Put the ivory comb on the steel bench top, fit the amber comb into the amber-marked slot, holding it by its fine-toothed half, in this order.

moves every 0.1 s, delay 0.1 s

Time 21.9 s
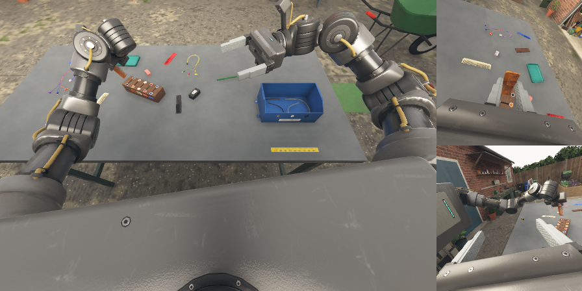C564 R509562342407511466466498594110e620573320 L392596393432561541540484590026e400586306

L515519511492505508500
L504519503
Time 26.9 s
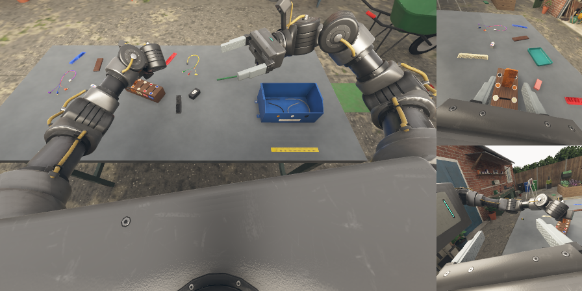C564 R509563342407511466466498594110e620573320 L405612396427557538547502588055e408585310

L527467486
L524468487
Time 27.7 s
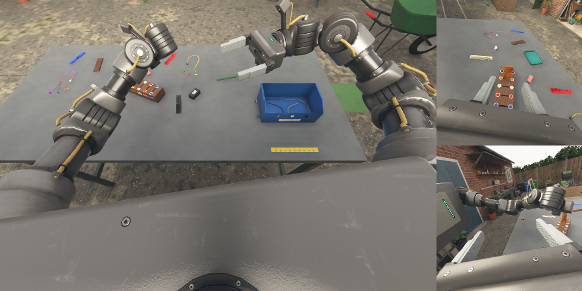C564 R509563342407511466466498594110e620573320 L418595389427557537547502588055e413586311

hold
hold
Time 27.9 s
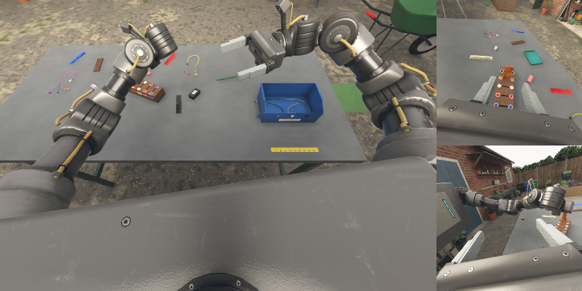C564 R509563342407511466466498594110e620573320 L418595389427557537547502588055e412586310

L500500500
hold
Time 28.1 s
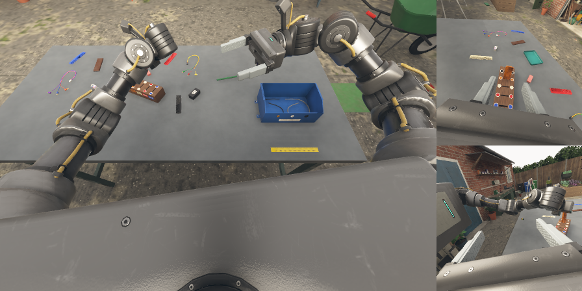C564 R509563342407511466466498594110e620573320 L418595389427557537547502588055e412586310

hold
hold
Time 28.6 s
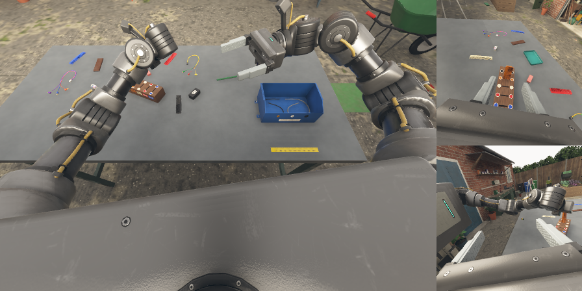C564 R509563342407511466466498594110e620573320 L418595389427557538547502588055e412586310

done
